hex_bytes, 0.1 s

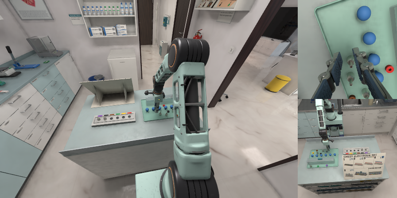R 63 625 550, 0 100 0, -14 0 99, 26. Base. Camera 1572, 0 68 73, 100 0 0

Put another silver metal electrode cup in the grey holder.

77B7FC81C800800800CFF800800800
